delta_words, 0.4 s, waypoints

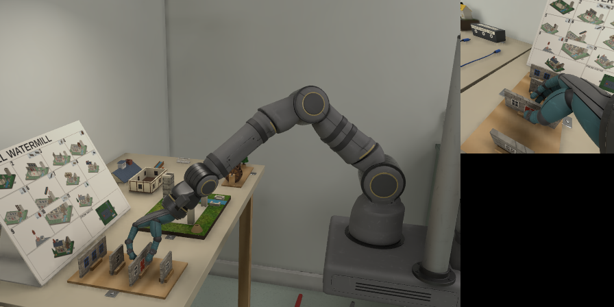R -194 518 882, -13 84 -53, -97 0 25, 24, tips 13 21 105, 20 58 106, 5 58 105. Base. Camera 566, 0 30 95, 100 -1 0

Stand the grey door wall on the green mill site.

R right 0 close 11t500505500i500494500m500495500 B500500500
